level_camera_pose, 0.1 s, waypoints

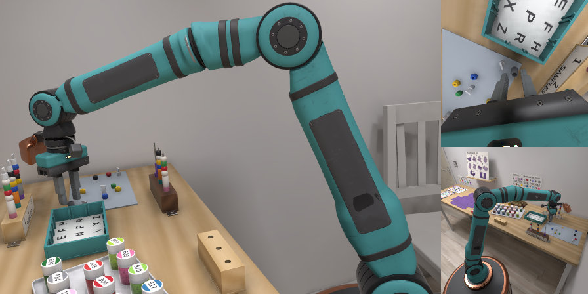R -391 335 877, 0 100 0, -54 0 -84, 27. Base. Camera 379, -1 25 97, 100 6 0
R402584469500600500446500416027 B500500500

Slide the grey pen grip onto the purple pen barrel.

R402587469 B500499500
